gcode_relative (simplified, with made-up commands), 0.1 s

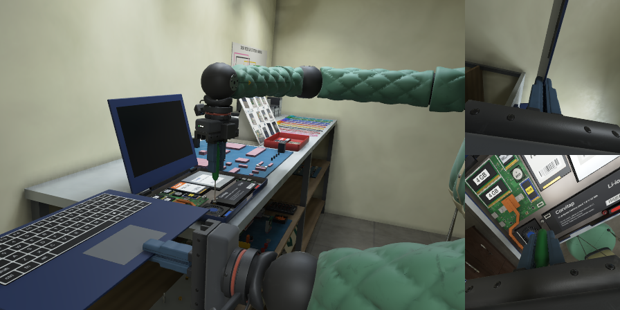R 735 224 109, 0 0 -100, -31 -95 0, 17. L 654 613 88, 100 0 0, 0 0 100, 3. Base. Camera 392 999 343, 35 -91 -23, -93 -37 6

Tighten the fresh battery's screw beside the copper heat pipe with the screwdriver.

T1 G91 G1 X-0.4 Y-0.7 Z-3.2 A0.0 B0.0 C0.7 S0.0
T2 G91 G1 X0.0 Y0.0 Z0.0 A0.0 B0.0 C0.0 S0.0
